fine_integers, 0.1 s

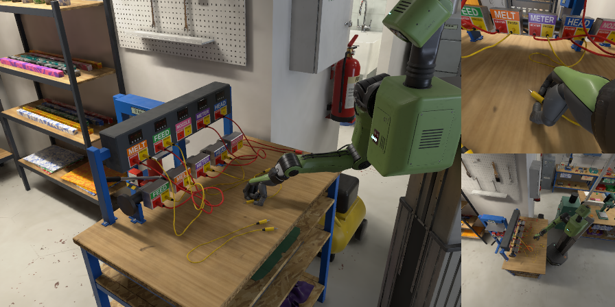R 433 -295 -4, 35 29 -89, 55 -83 -6, 10, tips 18 28 106, 18 63 107, 7 44 74, -10 40 66. Base. Camera 633 880 855, -9 -88 -47, -99 13 -3
43293,-29522,-361,-27646,-8168,-6442,995,1770,2847,10605,1788,6294,10660,665,4389,7430,-992,4016,6618,0,0,0

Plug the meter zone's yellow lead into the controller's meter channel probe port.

43186,-29609,-995,-27622,-8279,-6277,1326,1760,2818,10602,1592,6975,11052,663,4392,7444,-995,4015,6629,3,0,3
